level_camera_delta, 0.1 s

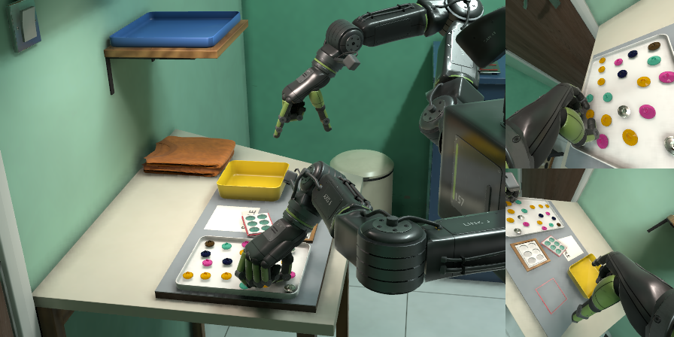R 80 579 1461, 0 100 0, -98 0 -21, 72, tips 15 -12 123, 15 105 124, 6 43 74, -10 40 66, -21 39 60. L -15 733 1080, -4 100 -2, 93 4 36, 10, tips 17 -29 107, 17 -65 108, 6 -44 75, -10 -40 66, -21 -39 60. Base. Camera 752, -2 42 91, 100 5 0

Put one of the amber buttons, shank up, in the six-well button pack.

R500500500500500500499t500500500i500500500m500500500r500499500l500501500 L500500500500500500497t500499500i501505500m500500500r500500500l500500500 B500500500
